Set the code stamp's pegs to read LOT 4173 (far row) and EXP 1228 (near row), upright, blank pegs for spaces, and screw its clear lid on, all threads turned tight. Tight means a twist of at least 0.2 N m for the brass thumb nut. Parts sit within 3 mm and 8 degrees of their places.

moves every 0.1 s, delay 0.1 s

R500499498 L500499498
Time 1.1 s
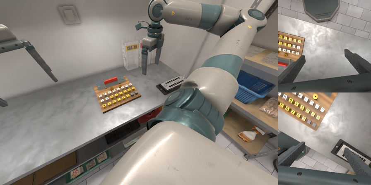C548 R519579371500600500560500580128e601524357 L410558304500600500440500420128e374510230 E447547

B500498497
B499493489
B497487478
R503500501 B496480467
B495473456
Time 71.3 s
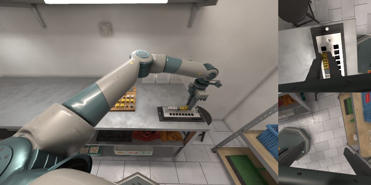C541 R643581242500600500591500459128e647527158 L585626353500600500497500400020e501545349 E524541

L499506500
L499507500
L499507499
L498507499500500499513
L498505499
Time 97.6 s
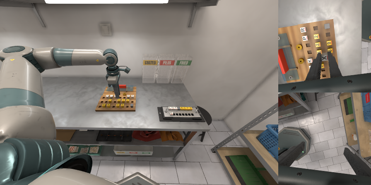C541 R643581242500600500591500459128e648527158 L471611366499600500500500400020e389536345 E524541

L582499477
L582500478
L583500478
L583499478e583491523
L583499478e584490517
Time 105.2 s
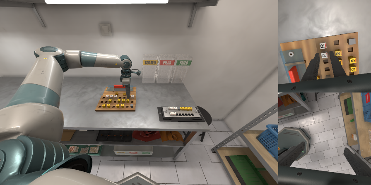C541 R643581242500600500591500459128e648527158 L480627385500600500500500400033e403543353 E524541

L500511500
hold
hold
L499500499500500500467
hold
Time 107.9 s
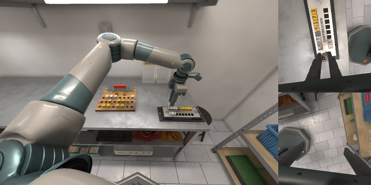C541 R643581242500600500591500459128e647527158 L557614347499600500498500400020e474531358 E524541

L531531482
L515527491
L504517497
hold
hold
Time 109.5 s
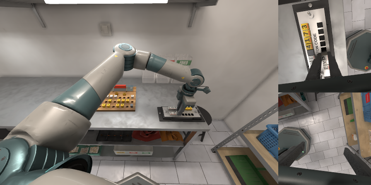C541 R643581242500600500591500459128e647527158 L565627343500600500498500400020e483540357 E524541

L499507499
L499506499500500500513
L499505499
hold
hold
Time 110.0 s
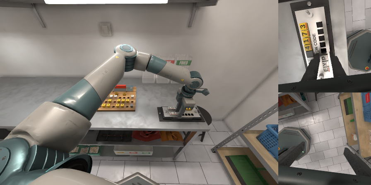C541 R643582242500600500591500459128e647527158 L565630342500600500498500400033e484541356 E524541

hold
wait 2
L499487500
L496475500
L482462504
L463458508
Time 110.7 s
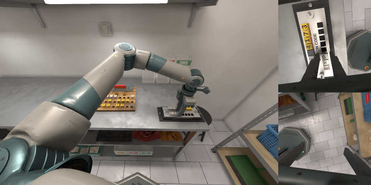C541 R643582242500600500591500459128e647527158 L564624343500600500498500400033e482537356 E524541

L443465514
L429478516
L421490518
L418496519e421496507
L417499519500499501500e421497502
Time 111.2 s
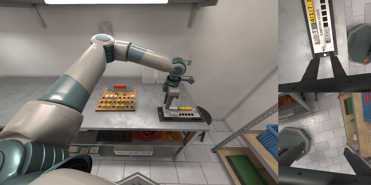C541 R643581242500600500591500459128e647527158 L541615349501600500498500400033e461532360 E524541

L417500519
L417502519
L417505519
L418511518e421512485
L424516517e428516483
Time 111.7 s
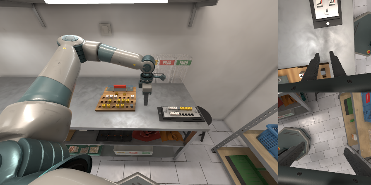C541 R643581242500600500591500459128e648527158 L505617358500600500499500400033e421533358 E524541

L440521513e445516485
L459524509e465516490
L477519504
hold
L496503500
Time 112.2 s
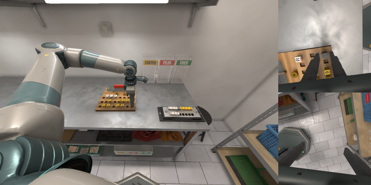C541 R643581242500600500591500459128e648527158 L488624361500600500499500400033e406538354 E524541

L498500499500499500500
hold
hold
L500505500
L500510500
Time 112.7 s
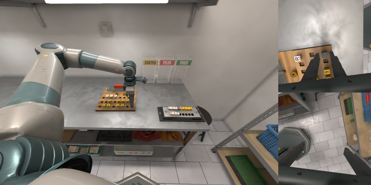C541 R643581242500600500591500459128e648527158 L488625361500600500499500400033e405539354 E524541

L499515500
L499516500
L499511500
L499506499
hold
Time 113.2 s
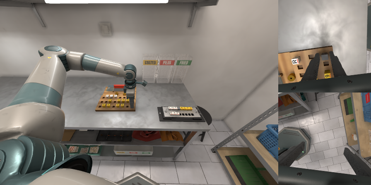C541 R643581242500600500591500459128e648527158 L488630362500600500499500400033e406541355 E524541

L499500499500500500467
hold
hold
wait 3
L499487499
L502474499
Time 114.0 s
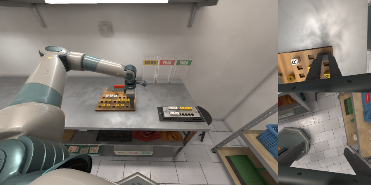C541 R643581242500600500591500459128e648527158 L488630362500600500499500400020e406542355 E524541

L514458496e511477501
L529450492e526470505
L550455488e547469511
L565468484
L576481482
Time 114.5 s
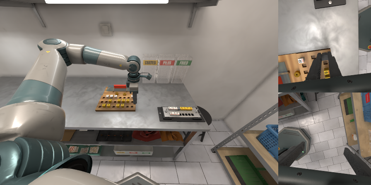C541 R643581242500600500591500459128e648527158 L499615359500600500499500400020e418531357 E524541

L580490480500501500500
L582496479e584494509
L582498479e584496504
L582499479e583499499
L582500480e582501494
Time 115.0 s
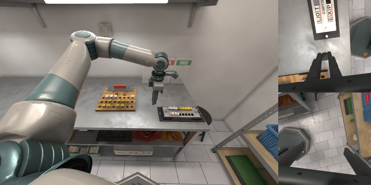C541 R643582242500600500591500459128e648527158 L531611352499600500499500400020e452528360 E524541

L582502480500501498500e582505489
Re500499501 L580507481
L570517483
L557527486
L536531491501500499500
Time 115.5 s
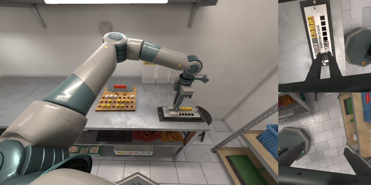C541 R643581242500600500591500459128e647526158 L563614344499600499498499400020e482532355 E524541

L518528496
L505519499
hold
hold
hold
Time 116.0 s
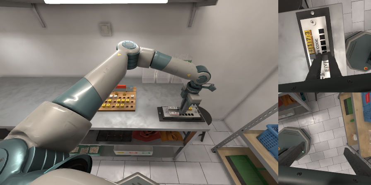C541 R643581242500600500591500459128e647526158 L570623342500600500498500400020e488537354 E524541

hold
hold
L499501500
L499503499
L499505499
L499506499
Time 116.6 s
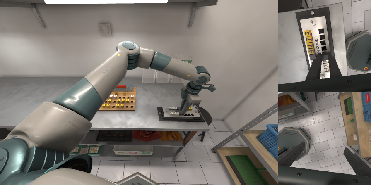C541 R643581242500600500591500459128e647526158 L570624342500600500498500400020e488538354 E524541

L498506500
L498506500
L498507500
L499507500
L499507499
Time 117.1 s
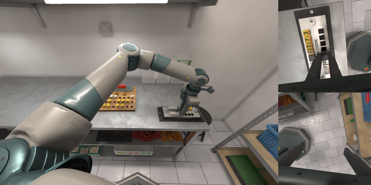C541 R643581242500600500591500459128e647526158 L570627342500600500498500400020e488539355 E524541

L499507499
L499506499500500500513
L499504500
hold
hold
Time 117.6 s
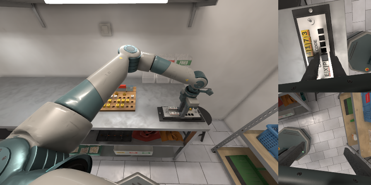C541 R643581242500600500591500459128e647526158 L570630342500600500498500400033e488541355 E524541

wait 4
L498499499
hold
hold
hold
L499486500
L495473501
L480460505
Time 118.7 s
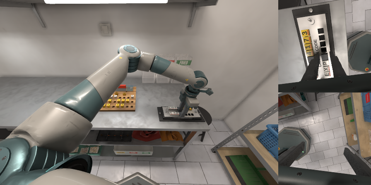C541 R643581242500600500591500459128e647526158 L570627343500600500498500400033e488539355 E524541

L460457510
L440466517
L426480520e428484515
L418491523e423490513
L416496523
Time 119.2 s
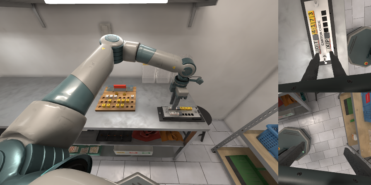C541 R643581242500600500591500459128e647526158 L548615349501600500498500400033e464531360 E524541

L415499523
L415500523
L414500523e416504495
L414500523500499501500e418505490
L415500523e418507485
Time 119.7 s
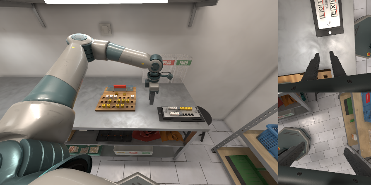C541 R643581242500600500591500459128e647526158 L514615359501600500498500400033e430531360 E524541

L415500523e420508480
L415502523e421510475
L415504523e426514472
L417510522e432517470
L421516521e438519469
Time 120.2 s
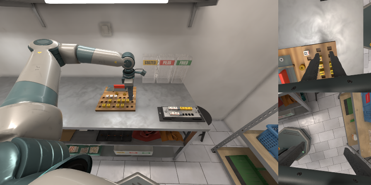C541 R643581242500600500591500459128e648527158 L483616368501600500499500400033e403535352 E524541

L437522517500499500500
L456524511
L476519505
hold
hold
